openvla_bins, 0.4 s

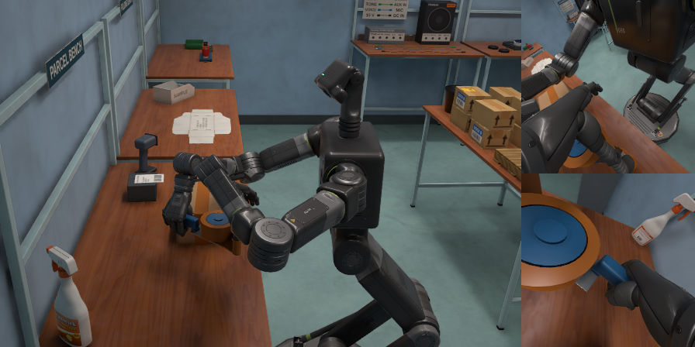R -238 190 1661, 8 83 55, -38 53 -76, 0, tips 14 61 110, 21 44 81, 8 34 77, -8 27 69, -18 31 79. L -40 130 1544, 22 92 34, -33 39 -86, 96, tips 15 32 110, 21 -126 111, 4 -126 112, -12 -127 108, -30 -122 87. Base. Camera 1012, 3 -90 -42

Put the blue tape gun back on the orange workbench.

126 127 128 128 129 128 1 128 128 128 128 128 128 128 128 128 128 128 128 128 128 128 126 128 128 128 128 128 255 128 128 128 128 128 128 128 128 128 128 128 128 128 128 128 128 128 128
